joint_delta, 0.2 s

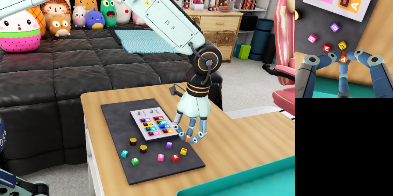R joints 16 50 69 3 52 -5, 577 -175 78, -1 0 -100, 98 -21 -1, 13, tips 0 -14 146, 13 7 145, -14 7 146. Torso joints 243. Base. Camera 240 -656 517, 33 81 -49, 94 -34 7

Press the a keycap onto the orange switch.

R478477546501480270487t500511495i485493492m516494491
